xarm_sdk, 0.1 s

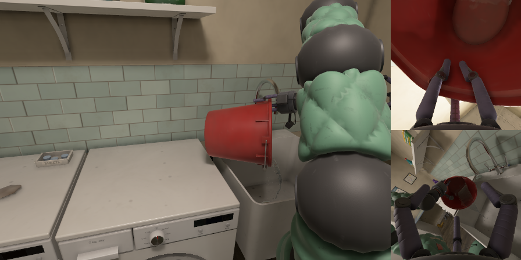R 494 -412 1216, 67 74 -7, 71 -66 -23, 102. L 630 -53 1151, 76 58 -28, -62 53 -58, 27. Camera -118 415 1393, 89 -24 -39, -26 -97 2
right.set_servo_cartesian([494.0, -412.0, 1215.9, -107.4, -76.0, -25.2])
right.set_gripper_position(849)
left.set_servo_cartesian([629.8, -52.8, 1150.7, -115.6, 50.0, -72.6])
left.set_gripper_position(221)

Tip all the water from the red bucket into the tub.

right.set_servo_cartesian([493.5, -411.8, 1216.2, -107.5, -76.0, -25.1])
left.set_servo_cartesian([619.8, -70.3, 1141.0, -108.8, 53.9, -67.3])
left.set_gripper_position(0)
